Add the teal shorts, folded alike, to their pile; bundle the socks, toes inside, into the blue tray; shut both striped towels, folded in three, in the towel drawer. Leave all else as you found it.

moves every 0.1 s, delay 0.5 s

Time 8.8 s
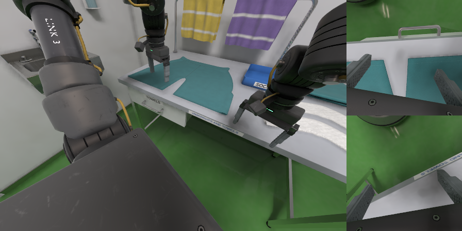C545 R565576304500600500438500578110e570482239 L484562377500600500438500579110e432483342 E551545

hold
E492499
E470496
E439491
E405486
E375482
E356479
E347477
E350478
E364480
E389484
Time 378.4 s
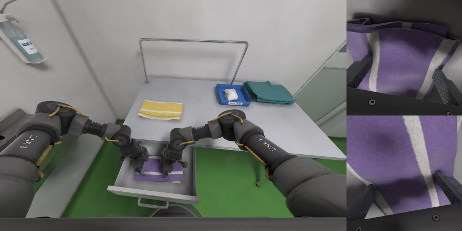C547 R486681311476597502489500401104e559588318 L459680314521598498511500599104e395574317 E500547

R502488500501500500495 L499487500501500501494
R502480500502500500500 L498481500501500501500
R503475499502500500495 L496478499500500502496
R504473499 L493479499500500505500
R505473500500500501495 L488483499500500507494
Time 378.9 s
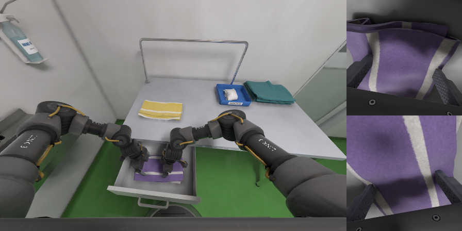C547 R486681310476597502489499401104e559588318 L459680314521598497511500599104e395574317 E500547

R505474501 L481487499501501508500
R506475502500500501494e509481506 L474489498501501508494
R507476501500500501500e509480506 L467491499501500509500
R507478501500500501497 L464493498500500508500e487492494
R507483502500500501500 L467496498500500507500e482499491
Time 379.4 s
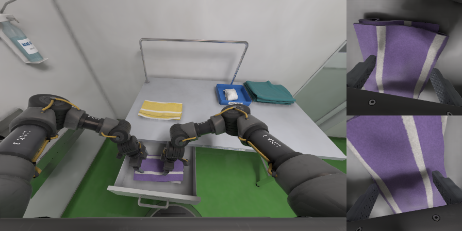C547 R488670310476597504489501401089e561582320 L456671314516599499511500599088e394567318 E500547

R505488502500500501500 L475498498500500505500e482505490
L486500499e490504494
R501498500 L495500500500500501497e495503497
hold
hold
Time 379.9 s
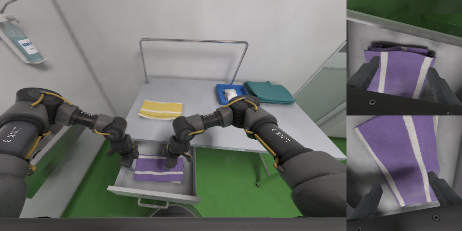C547 R491659311474596504489501401080e565574323 L442666313503600500512500599082e392561318 E500547

hold
hold
hold
R501504500500499500497 L509500500500499498500
R502508500500498499491 L518501501500498495491
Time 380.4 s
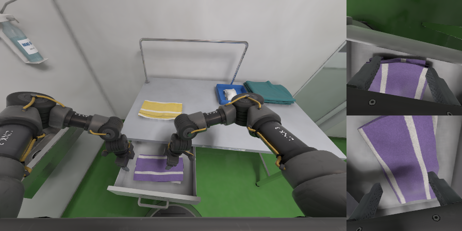C547 R492656311473596504489501401080e567572324 L437666313500600500512500599079e387562315 E500547

R504514500499497499500 L528502501500497493500
R504517500499497499493 L532503500500497491485
R504520500499497499500 L533503500499497489500
R504522500500497498497 L529505500499497489500
R503523500 L524508500500497491500
R503524500500498499500 L519512499500498494500e505512500
R503525500 L515518500
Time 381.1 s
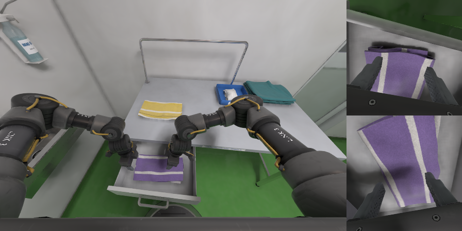C547 R493660311474596503492500400065e567573323 L445667313506600500509500600066e388564315 E500547

R503526501 L512524500500499499497
R502522500 L508525499
R501516500 L504520499
R500508500 L501510500
L500504500
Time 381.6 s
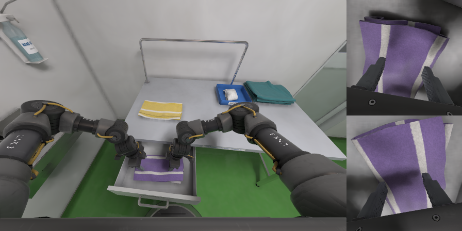C547 R495672311476597501496500400062e568582321 L458672313521598499505500600064e391571315 E500547

hold
hold
hold
hold
R500501500
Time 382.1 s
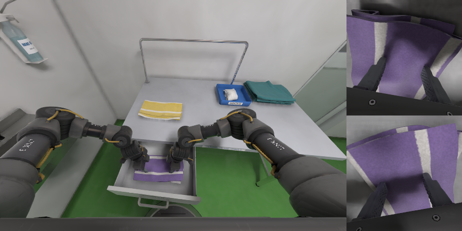C547 R495679311476597501496500400062e568587319 L460679313521598500504500600061e393578315 E500547

R499502500 L500502500
R499503500 L501503500
R499504500 L501504500
R499504500 L501503500
R499504500 L501503500
R499504500 L501503500
hold
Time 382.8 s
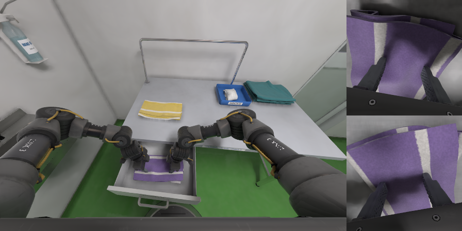C547 R495680311476597501496500400062e568587318 L460680313521598500504500600061e393578314 E500547

hold
L501503500
R500503500500500500495 L501503500500500500496
hold
R499504500
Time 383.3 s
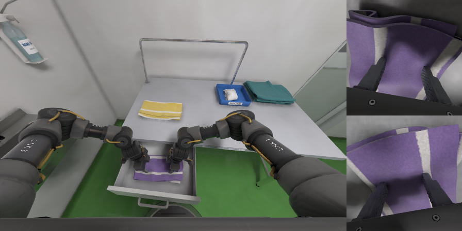C547 R495681312476597501496500400062e567588318 L460681313521598500504500600061e394579315 E500547

L500503501
R500503500
hold
R500503500500500500496 L500503501500500500495
R500504500 L500504501
hold
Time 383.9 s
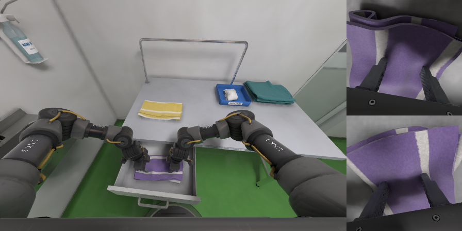C547 R494682312476597501496500400057e567588318 L460681313521598499504500600057e394579315 E500547

hold
R500504500499500500496 L500503501501500500496
hold
hold
hold
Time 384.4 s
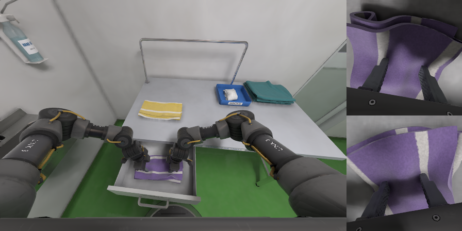C547 R494682312476597501496500400053e567588318 L460681313521598499504500600053e394579315 E500547

R500503500500500500495 L500504501500500500495
R500504500
L500503501
hold
R500504500500500500496 L500504501501500500496
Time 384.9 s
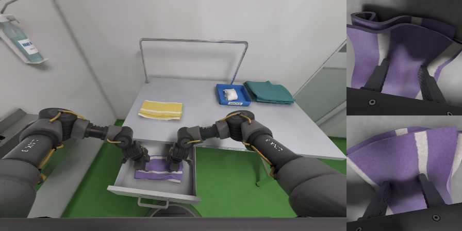C547 R494682312476597501496500400050e567588318 L460681313521598499504500600049e394579315 E500547

hold
L500503501
hold
R501504500500500500495 L500504501500500500495
L500504502
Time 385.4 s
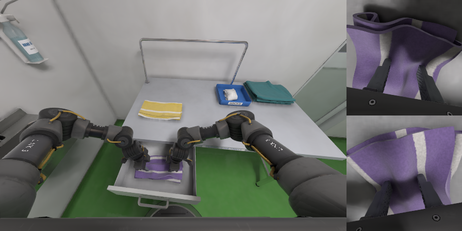C547 R494682312476597501496500400042e567589318 L461681314521598499504500600042e394579315 E500547

hold
hold
R501504500499500499496 L500504501501500500495
R501505500
L500503501
R501504500 L500504501500500500500
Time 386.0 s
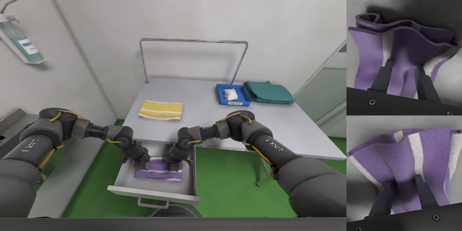C547 R494682312475597501496501400038e567589318 L461681314521598499504500600038e394579315 E500547

R501504500500500500495 L500504501500500500495
hold
hold
L499504501
R500505500500500500495 L499504501500500500495
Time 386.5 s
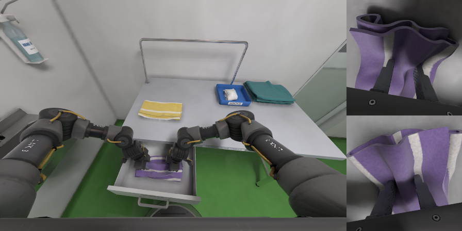C547 R494682312476597501496500400034e567589318 L461681314521598500504500600033e394579315 E500547

L500504502
R501504500
hold
R501505501499500499494 L499503502501500500494
hold
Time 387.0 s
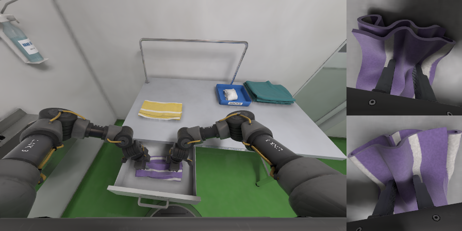C547 R494682312475597501496500400027e567589318 L461681314521598499504500600026e394579315 E500547

L499504501
R501504500
R501504500500500500494 L500504501500500500494
hold
hold
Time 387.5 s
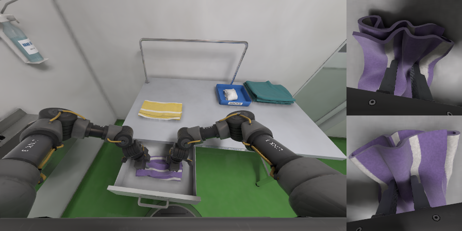C547 R494682312476597501496500400023e567589318 L461681315521598500504500600023e394579315 E500547

L499504501
R501505501500500499492 L499504501500500500492
hold
L499505501
hold
R501504500500500500492 L499504501500500501491
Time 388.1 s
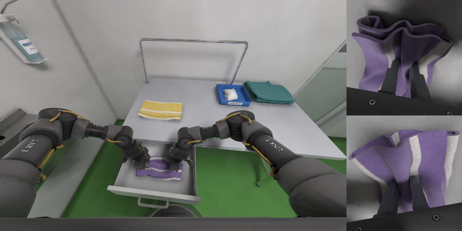C547 R494682312475597501496500400020e567589318 L461681315521598499504500600020e394579315 E500547

R501504500500500500492 L499504502500500501491
R501505500499500500492 L499505502500500501493
R501505500499500500492 L499505501500500500493
R501505501500500499493 L499504501500500500493
R501504500500500499500
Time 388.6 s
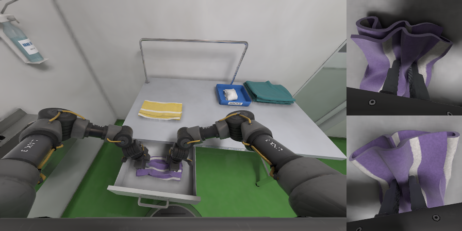C547 R494682312476597501496500400016e567589318 L461681315521598500504500600015e394579315 E500547

hold
hold
hold
hold
R501499501 L499500500
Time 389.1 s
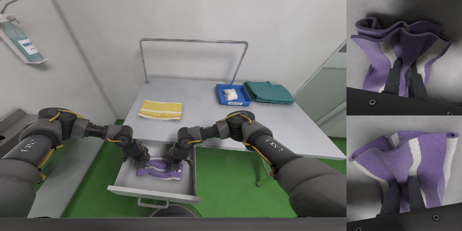C547 R494682312475597501496500400014e567589318 L461681315521598499505500600013e394579315 E500547

R501493500499501499500 L499494500500501501500
R501486500499503499500 L500486500500502500500
R501480499500504499500 L501481499500503500500
R502477498500504499500 L501477498500503499500
R501476496499503499500 L501478497499504500500
R501476495498503499500 L501477496498503500500
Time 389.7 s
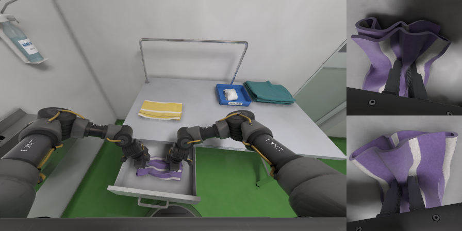C547 R494681312476597501496500400014e567588318 L461680315521598499505500600013e394579315 E500547

R501476492496502499500 L501477493496502500500
R501477489495501500500 L500476489495501500500e500481504
R500478485494500500500 L500477485494500501500
R500482482494500501500e500489503 L500482482494500501500
R500487481494500501500 L500487481493500501500
